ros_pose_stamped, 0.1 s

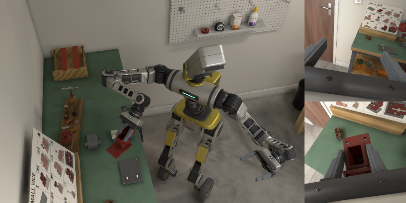R 509 -159 260, 76 -11 -64, -14 -99 -1, 44. L 327 445 250, 82 -57 -7, -58 -81 -4, 110. Base. Camera 1241 494 1497, -59 -38 -71, -55 84 0
right_pose: {position: {x: 0.5089, y: -0.1589, z: 0.2602}, orientation: {x: 0.904, y: -0.067, z: 0.421, w: 0.027}}
right_gripper: {position: 0.0438}
left_pose: {position: {x: 0.3273, y: 0.4447, z: 0.2502}, orientation: {x: 0.692, y: -0.237, z: 0.654, w: 0.191}}
left_gripper: {position: 0.1100}
base: {forward: 0.0000, left: 0.0000, turn_left: 0.000}

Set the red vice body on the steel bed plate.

right_pose: {position: {x: 0.5049, y: -0.1574, z: 0.2432}, orientation: {x: 0.906, y: 0.005, z: 0.424, w: -0.005}}
right_gripper: {position: 0.0335}
left_pose: {position: {x: 0.3264, y: 0.4451, z: 0.2504}, orientation: {x: 0.692, y: -0.237, z: 0.655, w: 0.191}}
